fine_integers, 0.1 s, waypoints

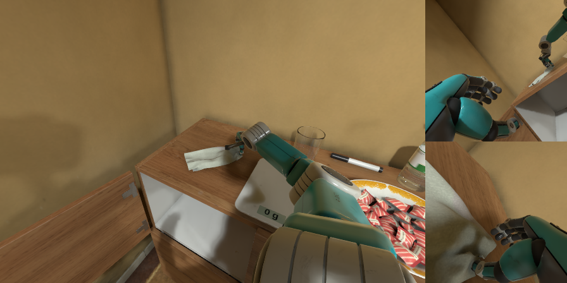R 275 -571 817, 15 -23 -96, 58 -77 27, 36, tips 10 8 82, 14 54 83, 3 54 83, -8 54 80, -18 55 72. L 290 -9 860, 8 -82 -56, -27 52 -81, 34, tips 10 -9 82, 14 -53 83, 2 -53 83, -8 -54 80, -18 -55 72. Head -60 33. Camera 97 -79 1179, 42 -73 -55, -87 -50 0
27519,-57114,81715,27261,9067,1076,3634,1041,763,8224,1354,5384,8307,268,5391,8279,-812,5413,8004,-1814,5489,7204,28958,-904,85992,4271,-26973,14466,3430,959,-887,8190,1398,-5330,8256,239,-5283,8282,-827,-5373,8031,-1834,-5495,7227,-10465,5763

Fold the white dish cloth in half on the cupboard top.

28043,-57707,81694,27300,8930,1051,3628,946,869,8225,1355,5489,8306,268,5366,8279,-818,5457,8003,-1862,5593,7238,29011,-947,85957,4393,-26926,14544,3365,965,-879,8191,1395,-5289,8257,238,-5305,8281,-825,-5332,8033,-1831,-5481,7226,-10436,5861
